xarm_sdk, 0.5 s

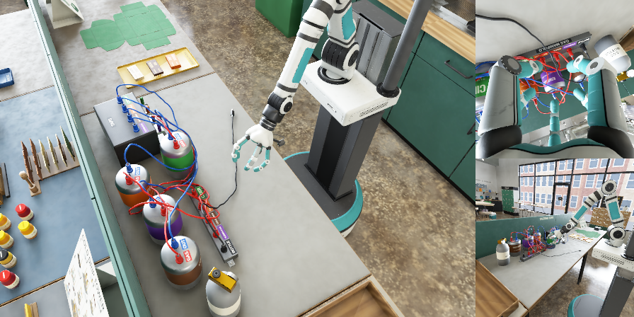R 584 178 222, 65 20 -74, 66 33 67, 74, tips 0 -45 146, 43 -14 146, 27 36 146, -26 36 146, -43 -14 146. Base. Camera 1008 910 1285, -30 -56 -78, -88 47 0
arm.set_servo_cartesian([584.0, 178.2, 222.4, 137.8, 5.0, 112.3])
arm.set_gripper_position(398)
arm.move_thumb(0.0, -45.0, 146.2)
arm.move_index(42.7, -13.8, 146.4)
arm.move_middle(26.5, 36.5, 146.4)
arm.move_ring(-26.3, 36.2, 146.3)
arm.move_little(-43.0, -14.1, 146.1)
base.move(0.0, 0.0, 0.0)

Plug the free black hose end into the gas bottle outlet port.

arm.set_servo_cartesian([528.6, 45.1, 253.6, 147.3, 15.3, 117.6])
arm.set_gripper_position(401)
arm.move_index(42.4, -13.7, 146.6)
arm.move_middle(26.7, 36.6, 146.4)
arm.move_ring(-25.9, 35.8, 146.8)
arm.move_little(-43.7, -14.3, 146.2)
